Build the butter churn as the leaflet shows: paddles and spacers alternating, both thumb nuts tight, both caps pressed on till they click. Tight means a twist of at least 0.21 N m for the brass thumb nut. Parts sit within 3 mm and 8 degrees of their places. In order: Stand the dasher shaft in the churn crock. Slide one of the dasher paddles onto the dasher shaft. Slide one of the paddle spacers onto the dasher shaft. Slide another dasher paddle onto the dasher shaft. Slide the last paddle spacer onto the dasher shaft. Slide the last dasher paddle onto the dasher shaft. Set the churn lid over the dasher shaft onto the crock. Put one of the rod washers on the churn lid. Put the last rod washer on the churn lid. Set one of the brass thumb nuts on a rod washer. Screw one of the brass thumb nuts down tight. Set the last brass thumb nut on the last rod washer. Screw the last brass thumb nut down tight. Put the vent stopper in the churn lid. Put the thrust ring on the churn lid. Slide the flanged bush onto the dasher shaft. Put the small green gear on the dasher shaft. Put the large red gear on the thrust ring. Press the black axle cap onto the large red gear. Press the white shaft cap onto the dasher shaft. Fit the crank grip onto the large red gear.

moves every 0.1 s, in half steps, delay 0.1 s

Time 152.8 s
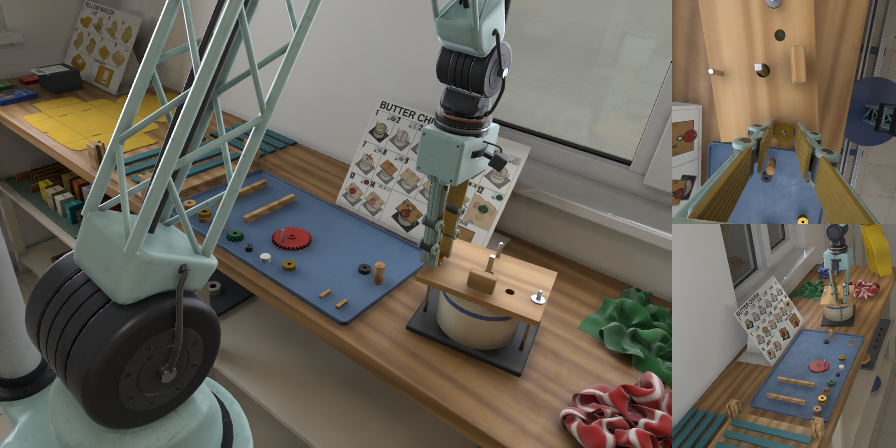C532 R556637454500600500445500417035e511454407

R500500500500420500500
R500500500500420500500
R500500500500422500500
R500500500500422500500
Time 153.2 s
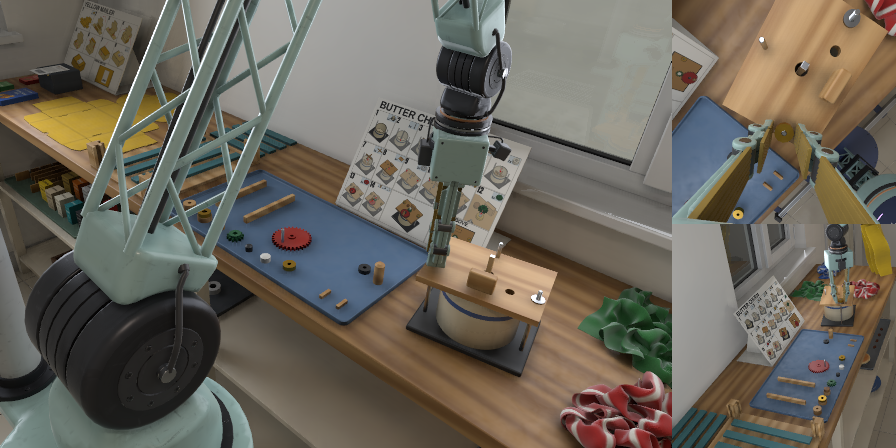C532 R556637455500600500502500400035e511454407

R500500500500420500500
R500500500500420500500
R500502500500420500500
R500500500500422500500
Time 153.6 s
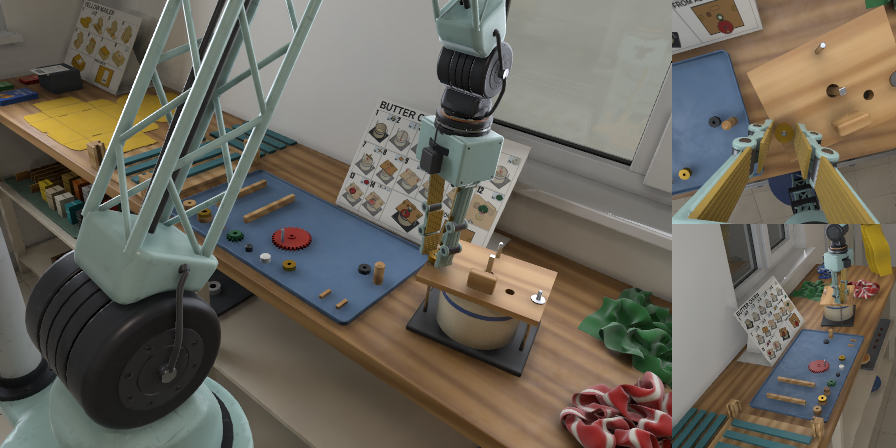C532 R556637454500600501559500419035e511454407

R500500500500422500500
R500500500500420500500
R500500500500420500500
R500500500500422500500
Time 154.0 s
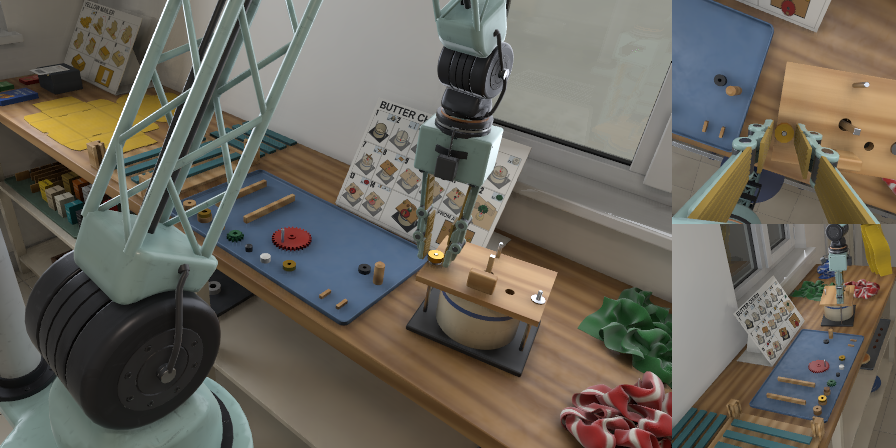C532 R556637455500600501594501467035e511454407

R500500500500420498500
R500500500500420498500
R500500500500422500500
R500500500500422500500
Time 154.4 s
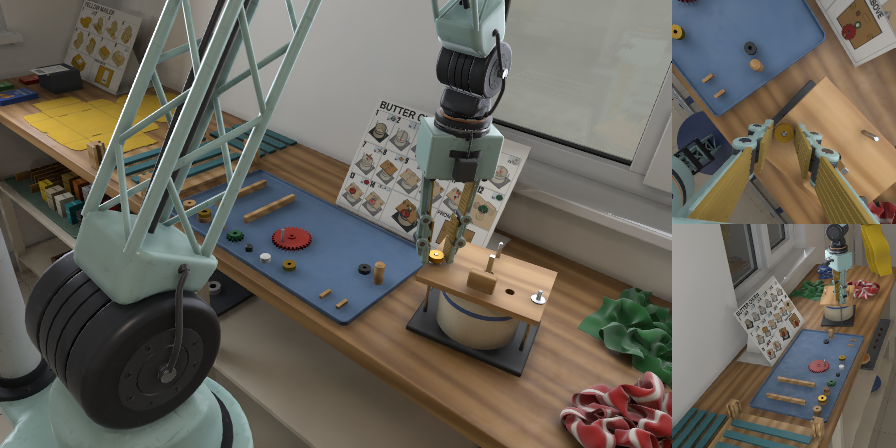C532 R556637455500600500597500526035e511454407

R500500500500420500500
R500500500500420500500
R500500500500420500500
R500502500500422500500
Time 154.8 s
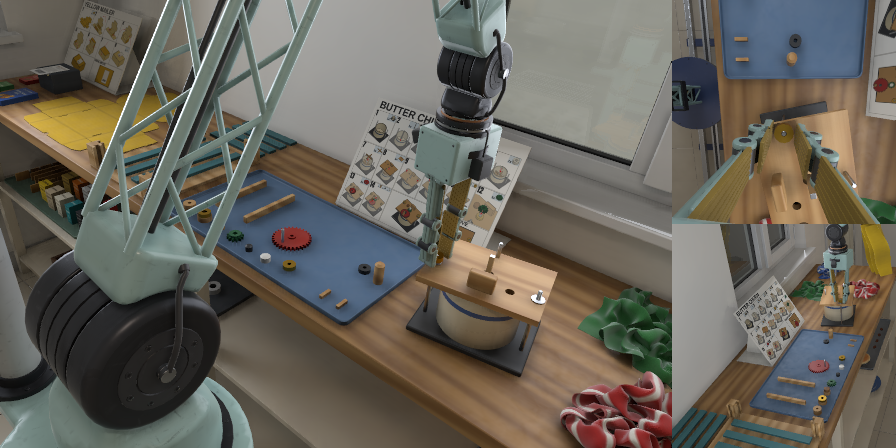C532 R556637455500600500564500576035e511454407

R500500500500422500500
R500500500500422500500
R500500500500420500500
R500500500500420500500
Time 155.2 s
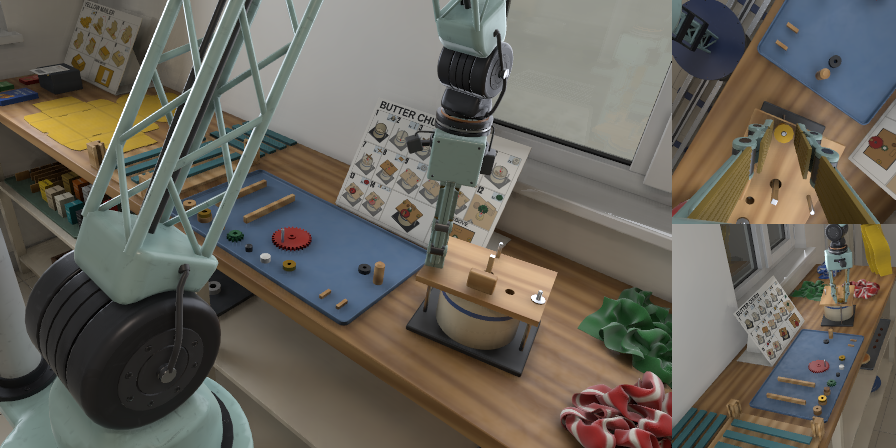C532 R556637455500600500510500600035e511454407

R500500500500422500500
R500500500500446500500
R500500500500478500500
R500500500500496500500
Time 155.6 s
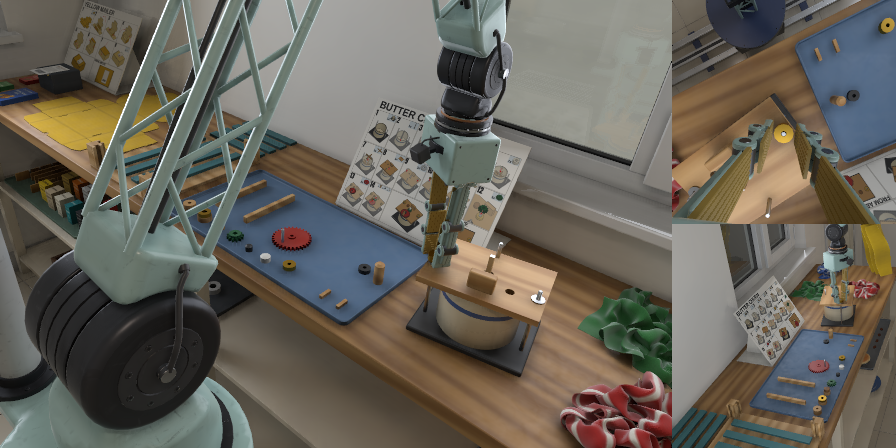C532 R556637455500600500470500595035e511454407

R500500500500500500487
hold
hold
hold
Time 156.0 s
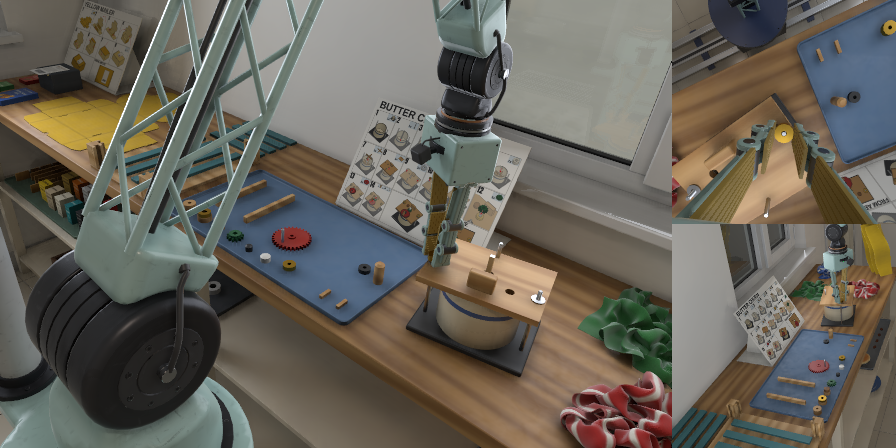C532 R556637454500600500470500595027e511454407

hold
R500500500502500500492
hold
hold
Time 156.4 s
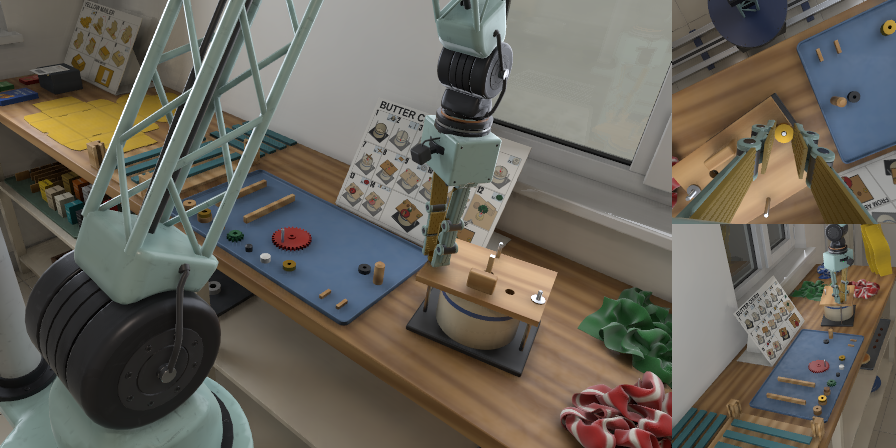C532 R556637454500600500470500595027e511454407

R500500500500534500500
R500500500500568500500
R500500500500580500500
R500500500500580500500
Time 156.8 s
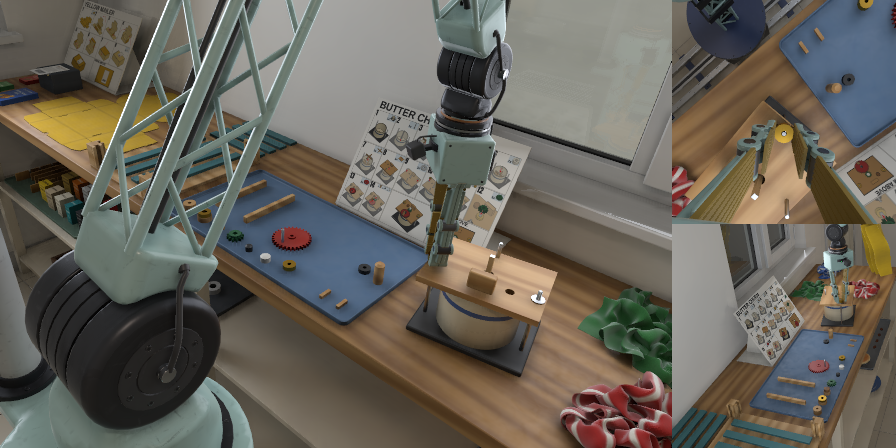C532 R556637454500600500510500600027e511454407

R500500500500580500500
R500500500500580500500
R500500500500578500500
R500500500500578500500
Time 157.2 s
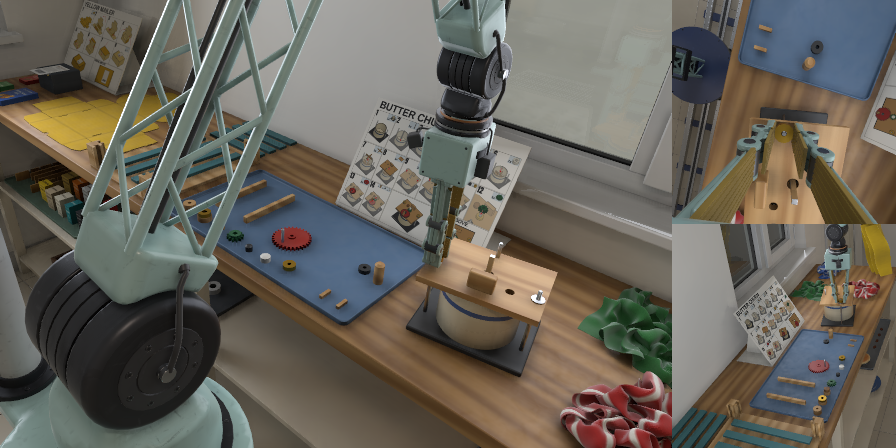C532 R556637454500600500559500581027e511454407

R500500500500580500500
R500500500500580500500
R500500500500580500500
R500498500500580500500
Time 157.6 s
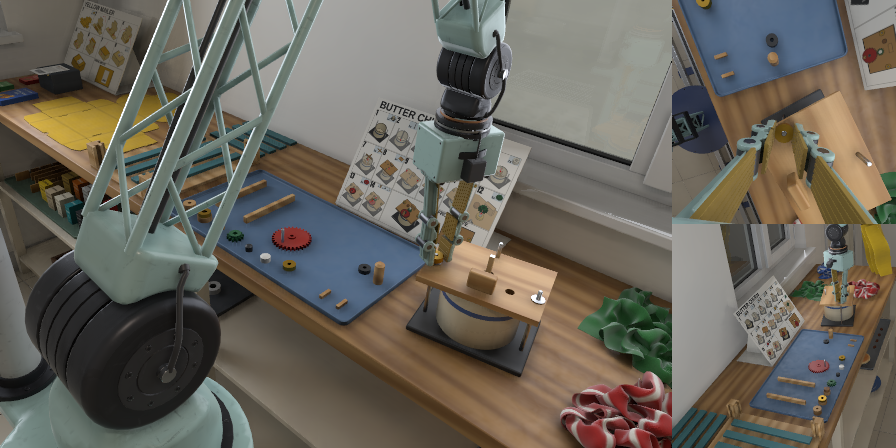C532 R556637454500600500597500526027e511454407

R500498500500580500500
R500498500500580500500
R500498500500580500500
R500498500500578500500
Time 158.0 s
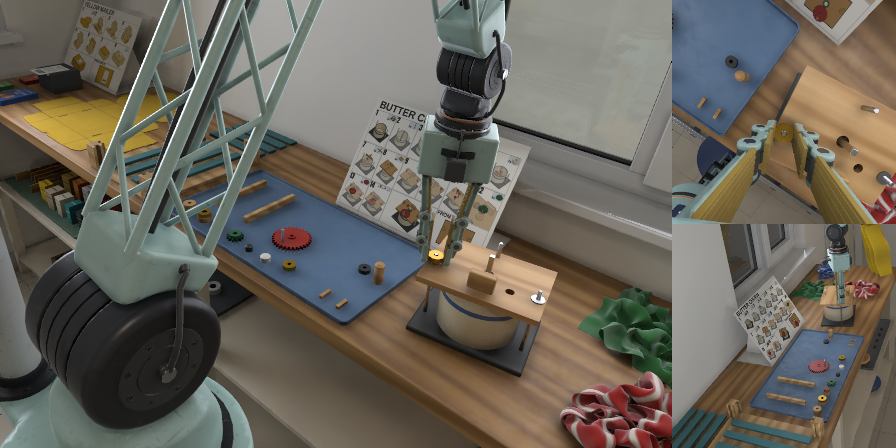C532 R556637454500600500594500466027e511454407

R500498500500578500500
R500498500500580500500
R500498500500580500500
R500498500500580500500
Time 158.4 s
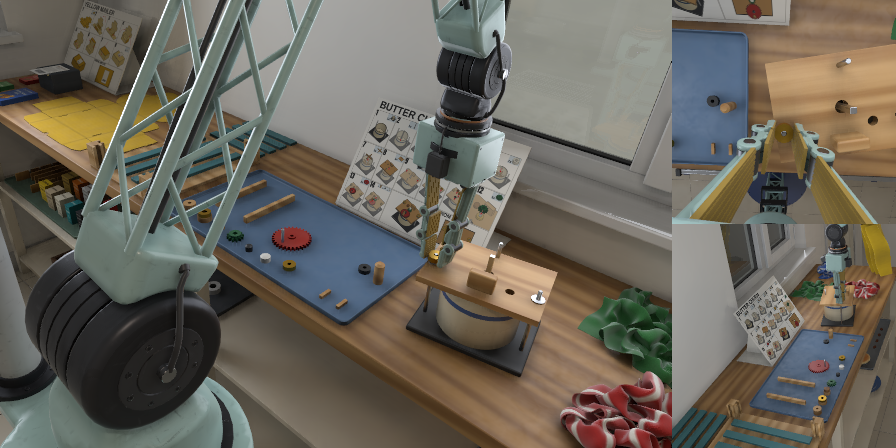C532 R556637454500600500558500419027e511454407

R500498500500580500500
R500498500500580500500
R500498500500578500500
R500498500500578500500
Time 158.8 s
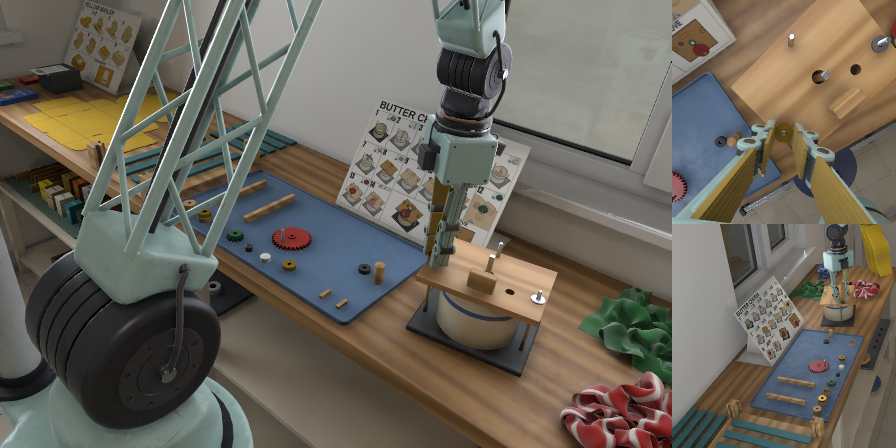C532 R556637454500600500502500400027e511454407

R500498500500580500500
R500498500500580500500
R500498500500580500500
R500498500500580500500
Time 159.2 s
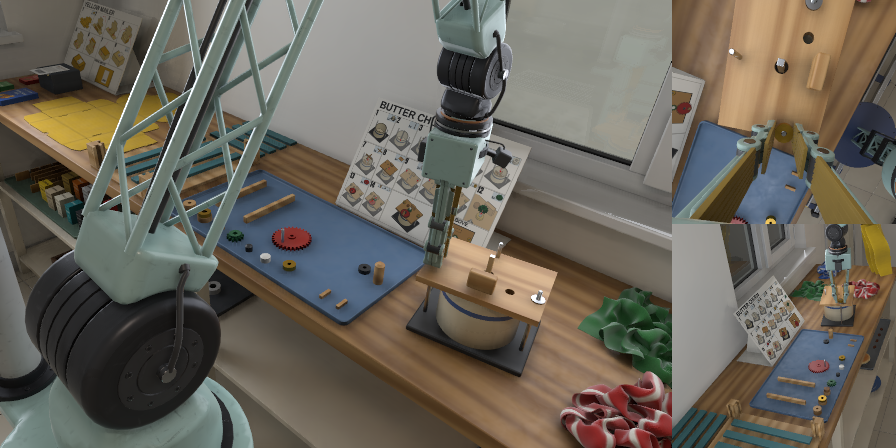C532 R556638454500600500444500417027e511454407

R500498500500580500500
R500498500500580500500
R500498500500580500500
R500498500500578500500
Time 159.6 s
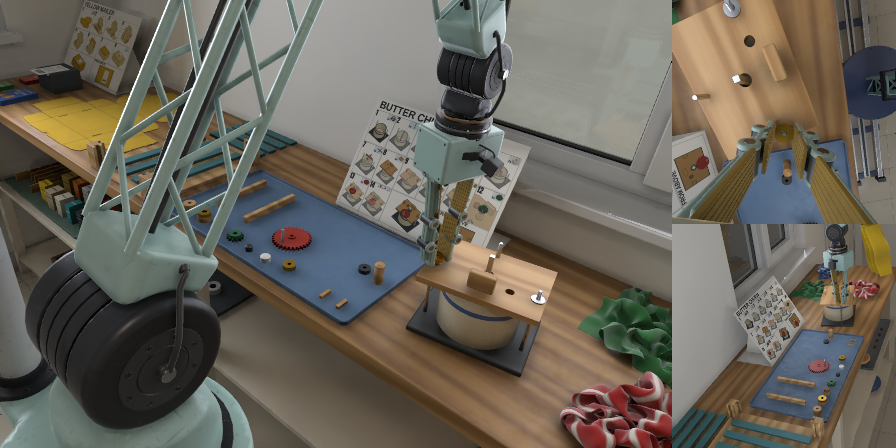C532 R556638454500600500407500464027e511454407

R500498500500558500500
R500498500500528500500
hold
hold
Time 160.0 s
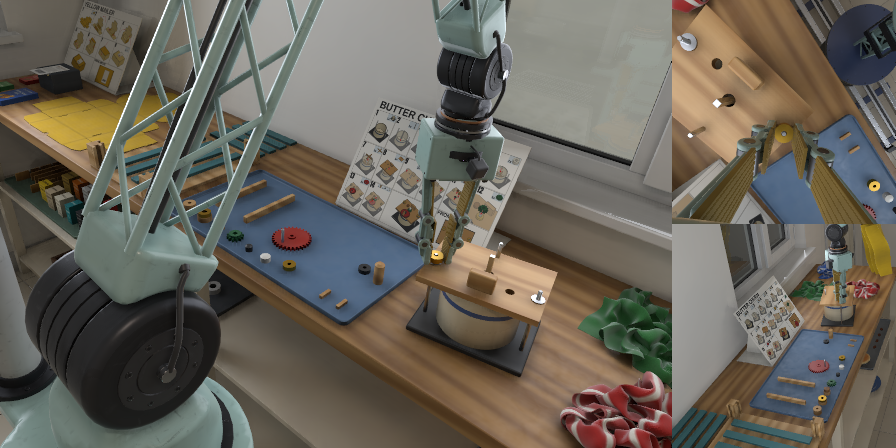C532 R556638454500600500401500489027e511454407

hold
hold
R500496500
hold
hold
R500496500500500500513
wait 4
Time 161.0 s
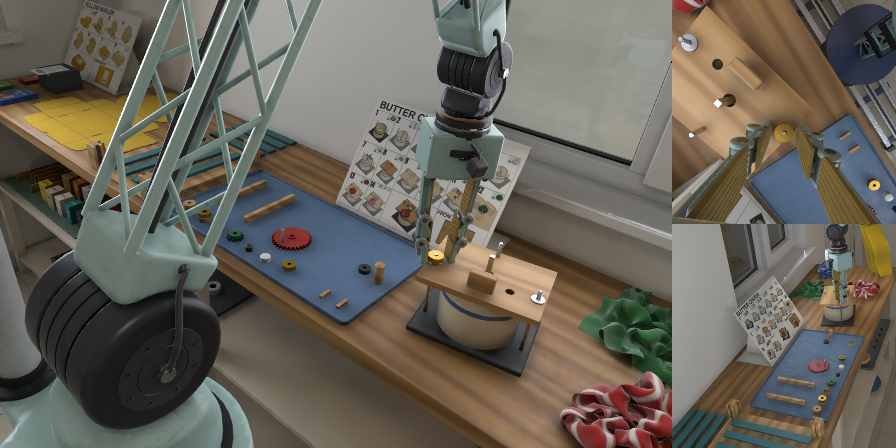C532 R556637455500600500401500489040e511454407

hold
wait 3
R500502500
hold
hold
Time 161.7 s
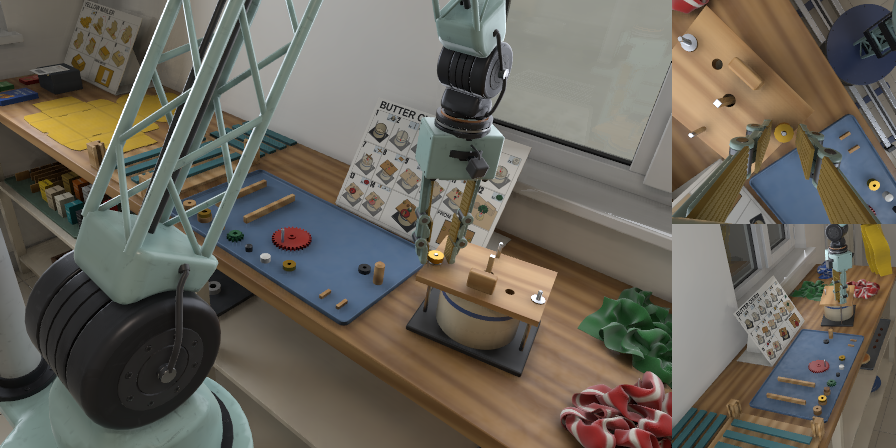C532 R556637454500600500401500489040e511454407

hold
R498476500
R492454505500498500500
R465446516500488500500
R439460530500476500500
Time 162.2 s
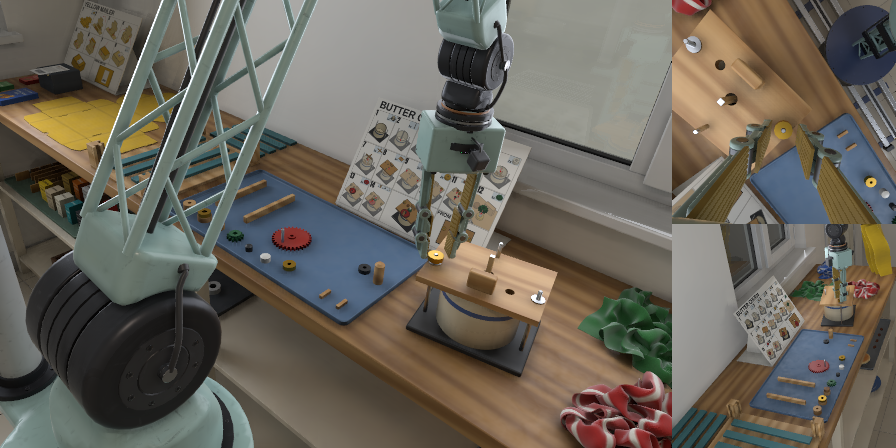C532 R554631455500600500401500488040e505451403

R417488539500468500500
R413510539500462502500
R417528539498460502500
R421528536500462504500
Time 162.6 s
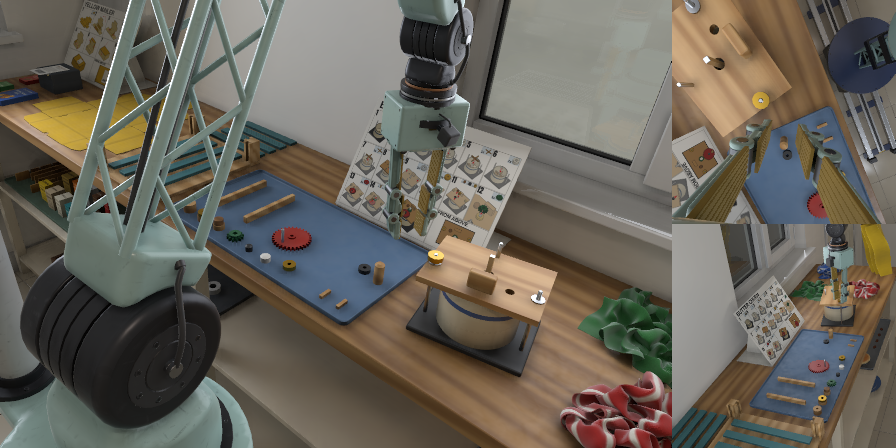C532 R538629463501600500407501464040e496449408

R425530534500462504500
R429532531500462504500
R429532531502462504500
R431530533502462504500
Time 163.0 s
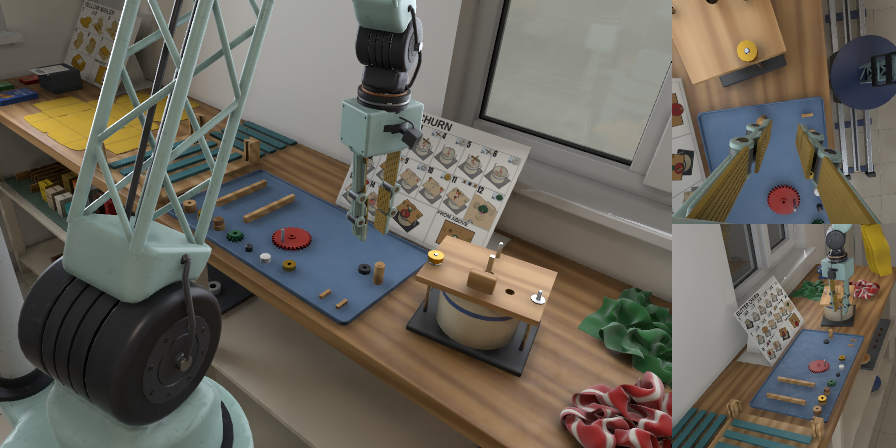C532 R521636470501600499421500439040e490452416

R429532531502462504500
R427536534502462504500
R425534534502462504500
R423538536500462504500
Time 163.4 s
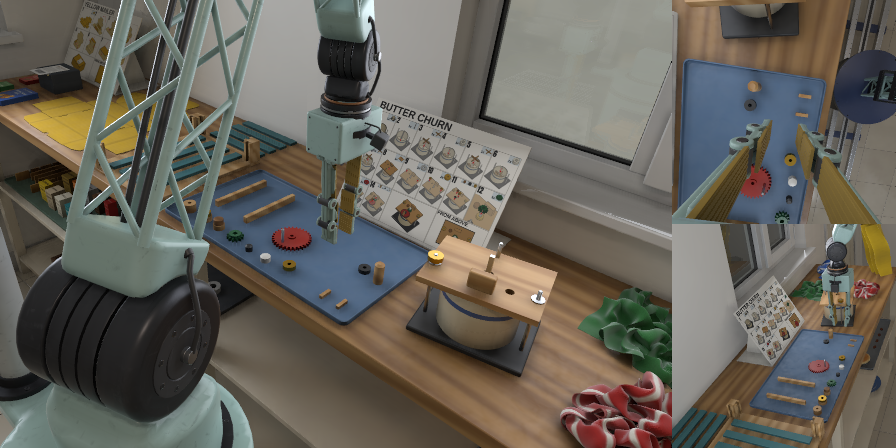C532 R508642476501600499438500421040e485454423

R421544536500462504500
R423550534502466504500
R438554526502476504500
R458554518502486504500
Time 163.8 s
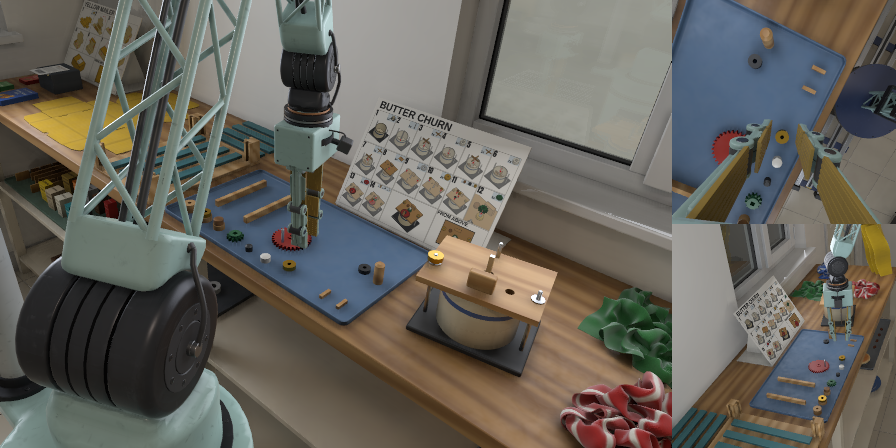C532 R490652484501600499464499407040e476462439

R477544510502492504500
R490532503
R498516500
hold
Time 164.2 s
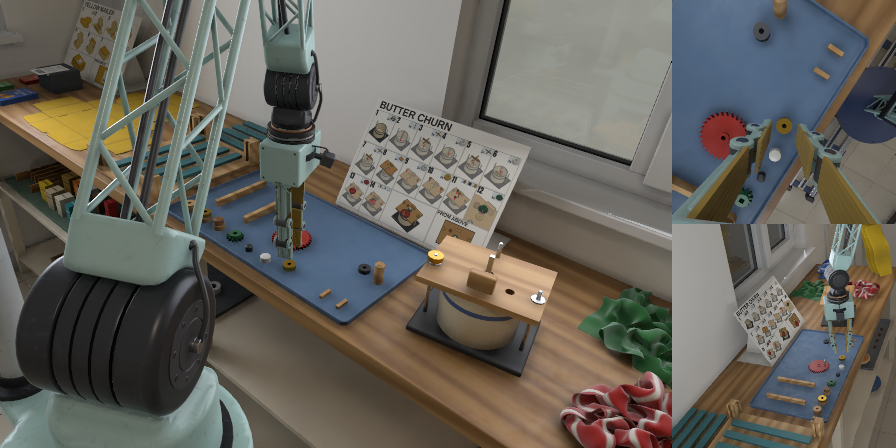C532 R485661486501600499469499405040e476466445

hold
R500514498
R500530498
R502534500
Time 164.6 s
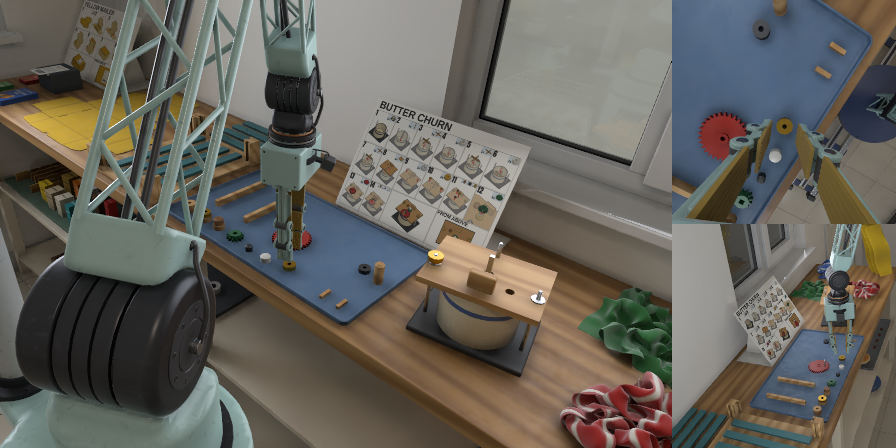C532 R485663486500600499469499405040e477468448

R502528500
R500522500
R500516500
R500512498
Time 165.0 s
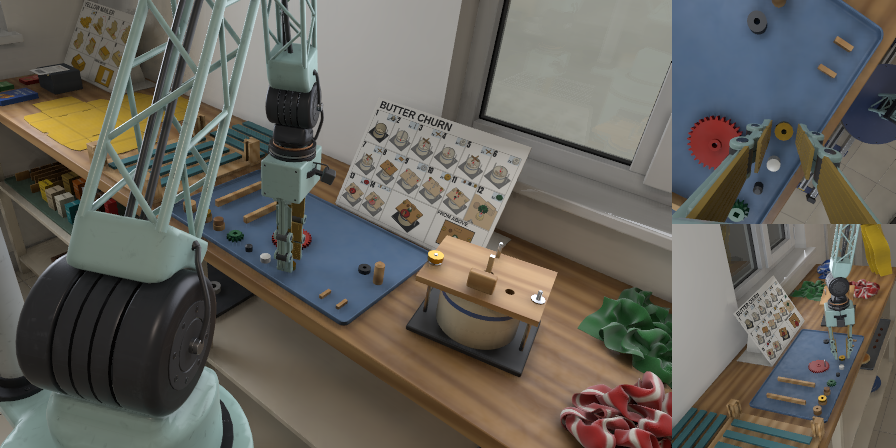C532 R486669486500600499469499405040e478472452

R500512500
hold
R500502500
hold
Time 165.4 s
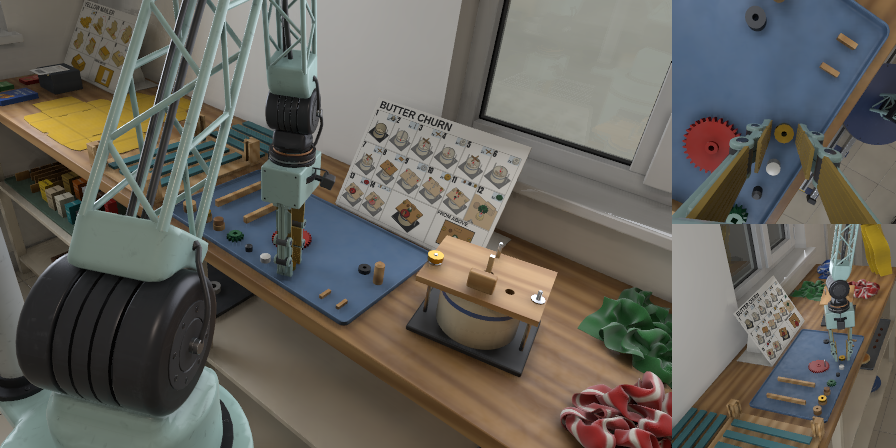C532 R486671486500600499469499405040e478473453

R500500500502500500460
hold
hold
hold
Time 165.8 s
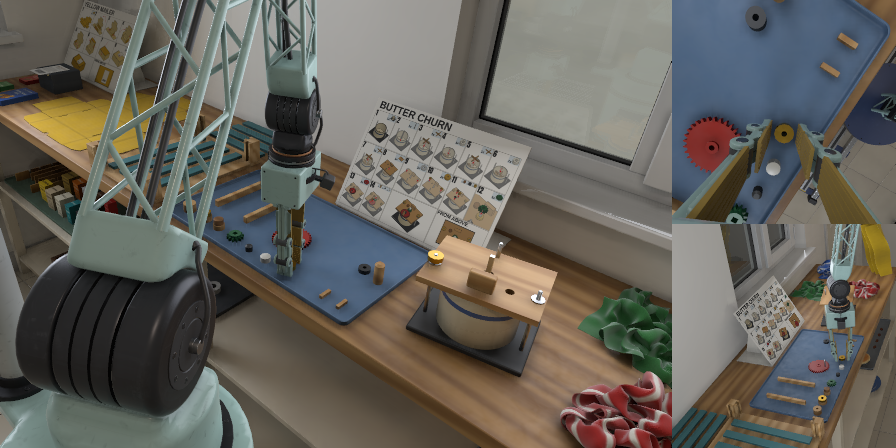C532 R486671486500600501469500405035e478473453

hold
hold
hold
hold
R506478497500498500500
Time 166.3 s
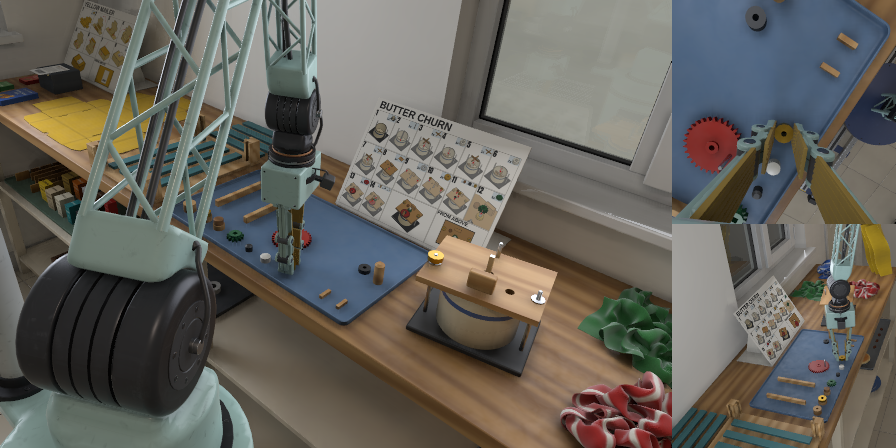C532 R486671486500600500469500405027e478473453

R513456493500494500500
R534436482498484500500
R556430474498474500500
R571434465498468500500
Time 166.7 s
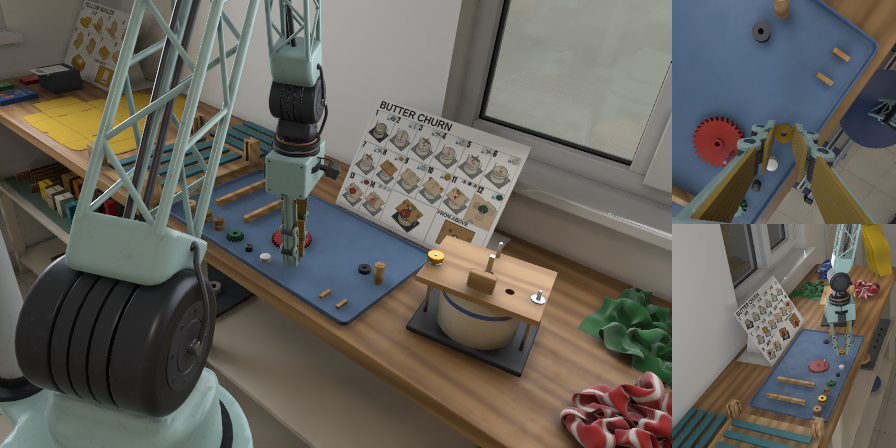C532 R491661484500600501477501403027e481464441

R575442462498464500500
R575450464498462498500
R575452464498462496500
R571456465498464496500
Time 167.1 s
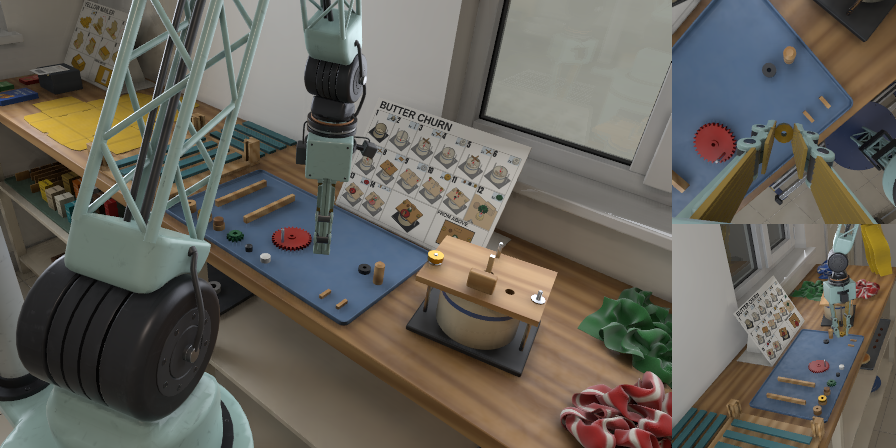C532 R507648476498600501505501400027e489456426

R569458467498464496500
R567458467498462496500
R565460467498462496500
R565462469498462498500
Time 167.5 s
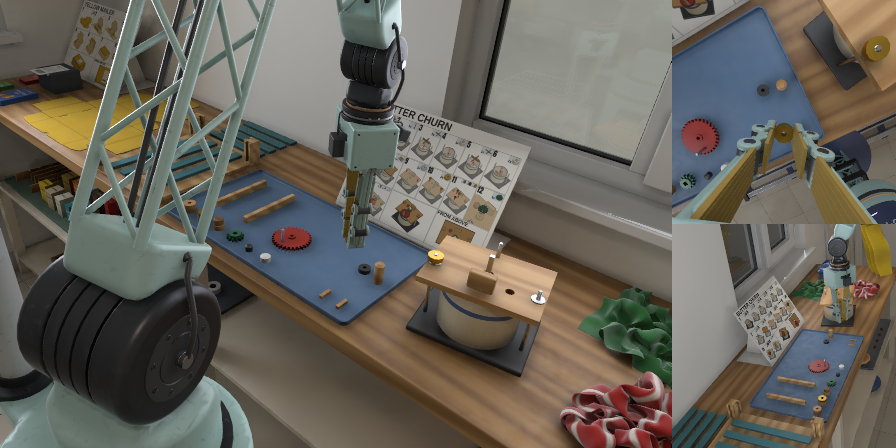C532 R521639469499600501532502405027e493452414

R565464469496462498500
R567466469498462496500
R567468469498464496500
R569472467498464496500
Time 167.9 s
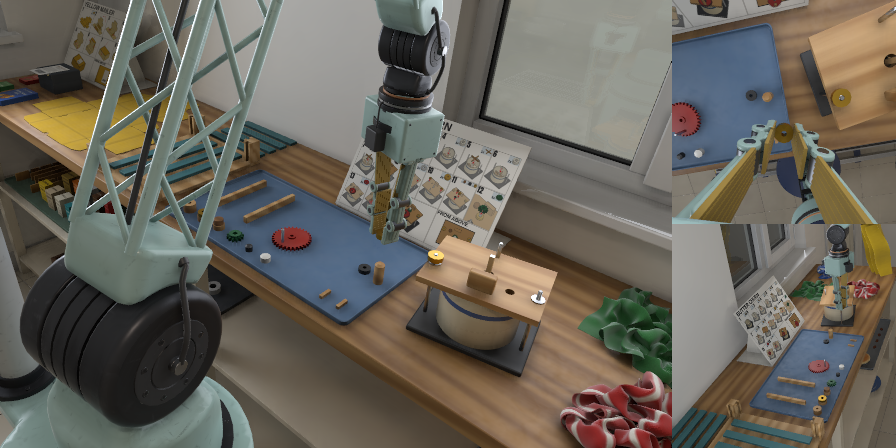C532 R535631462498600501557502418027e498449406

R571478467498462496500
R571480467498462496500
R573482466498464496500
R575484464498464498500
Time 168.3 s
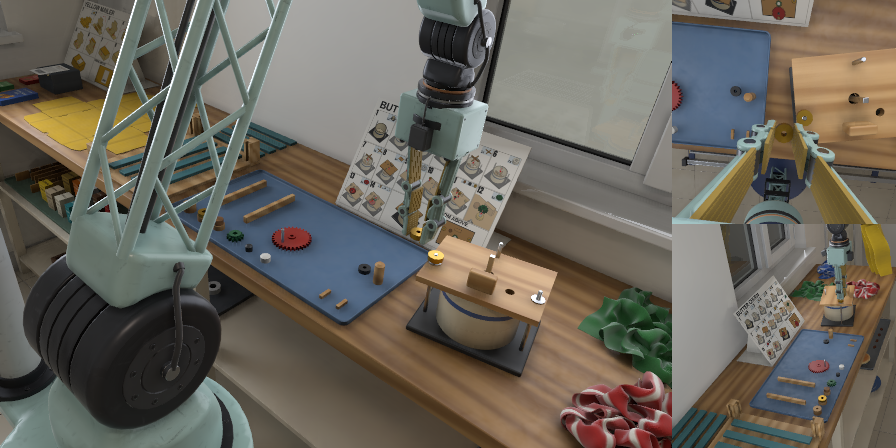C532 R548626456499600501576502435027e501448401

R579484464498462498500
R579486462498462496500
R583484461498462496500
R586484459498462496500
